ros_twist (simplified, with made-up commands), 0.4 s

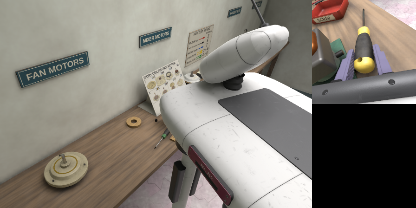R 741 -319 19, 9 -90 -44, -99 -6 -8, 34. Base. Camera -200 433 919, 73 -38 -57, -43 -90 5

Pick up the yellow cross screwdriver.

twist: {linear: {x: -0.025, y: 0.028, z: 0.062}, angular: {x: 0.07, y: -0.01, z: 0.02}}
gripper: {position: 0.029}
cmd_vel: {linear: {x: 0.000, y: 0.000}, angular: {z: 0.000}}
